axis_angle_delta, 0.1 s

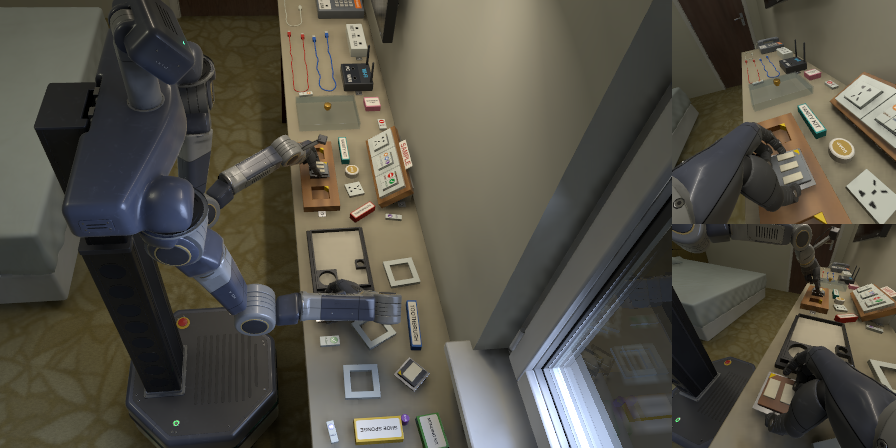R 395 -116 30, -50 0 -87, 0 100 1, 40, tips 15 9 124, 16 85 125, 6 44 74, -10 40 66, -22 39 60. L 411 388 51, 46 0 -89, 1 -100 0, 30, tips 15 -16 124, 15 -78 125, 6 -45 62, -10 -42 56, -22 -42 51. Base. Camera 257 -897 1327, 11 63 -77, 99 -11 6

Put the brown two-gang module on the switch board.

right position: -0.1 0.0 -0.2; rotation: -0.32 -0.94 0.08 0.1; gripper: 3.2; thumb: 0.0 0.5 0.0; index: 0.0 -0.5 0.0; middle: 0.0 0.0 0.1; ring: 0.0 0.0 0.1; little: 0.0 0.0 -0.1
left position: -0.2 -0.1 -0.5; rotation: -0.07 -1.00 0.01 3.2; gripper: 1.5; thumb: 0.1 -1.8 -0.3; index: 0.2 1.8 -0.3; middle: 0.0 0.0 0.0; ring: 0.0 0.0 0.0; little: 0.1 0.1 0.1
base: 0.0 0.0 0.0
